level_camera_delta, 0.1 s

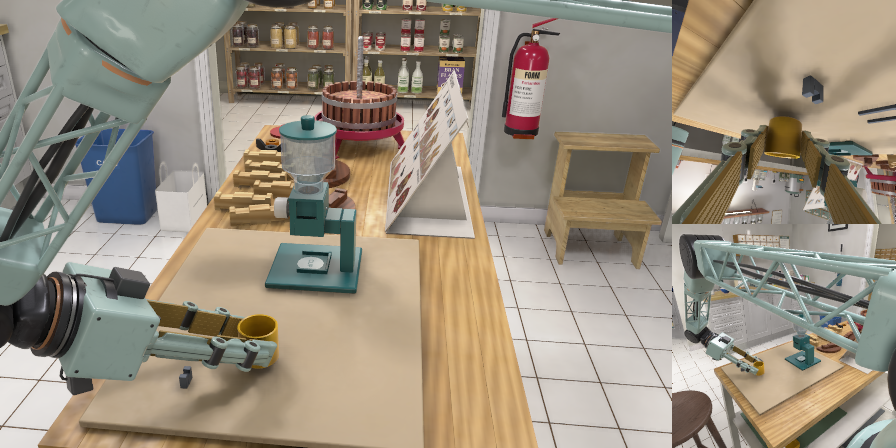R -118 505 659, 71 50 49, -56 -1 83, 53. Camera 569, 0 45 89, 100 -1 0

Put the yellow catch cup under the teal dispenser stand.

R495488533500500500498
